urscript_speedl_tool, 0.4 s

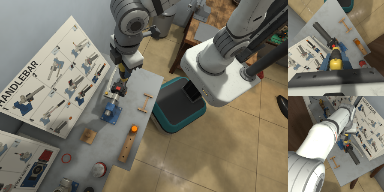R -7 468 286, -4 100 -3, 56 -1 -83, 31. Camera 745, 12 92 38, 99 -13 0

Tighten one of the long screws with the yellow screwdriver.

speedl(in_tool([-0.001, -0.002, 0.000, 0.12, 0.01, 2.21]), a=5)
rq_move(255)
